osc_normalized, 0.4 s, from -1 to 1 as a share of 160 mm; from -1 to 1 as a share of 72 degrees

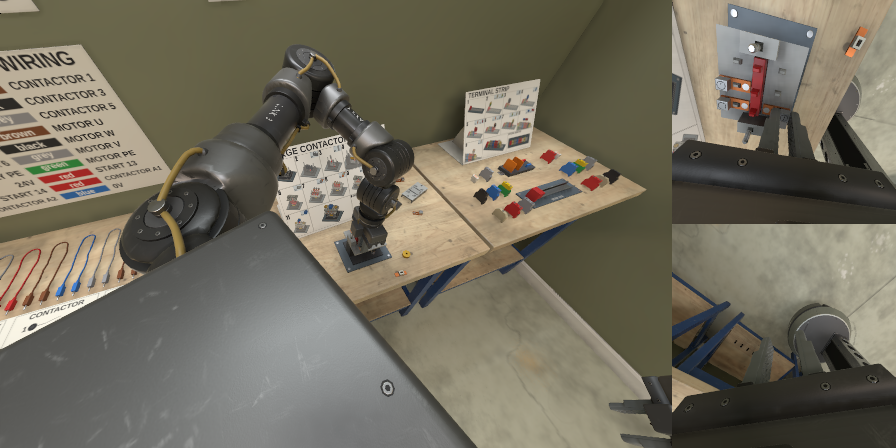R 460 -270 152, 0 0 -100, -81 -59 0, 30. L 388 290 95, -7 2 -100, -32 -95 0, 12. Base. Head 51 51. Camera 98 59 652, 39 48 -78, 78 -63 0

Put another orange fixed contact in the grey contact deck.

[0.000, 0.000, 0.000, 0.000, 0.000, 0.000, 0.45, 0.003, 0.003, 0.017, 0.000, 0.000, 0.000, 0.45, 0.000, 0.000, 0.000, 0.000, 0.000]
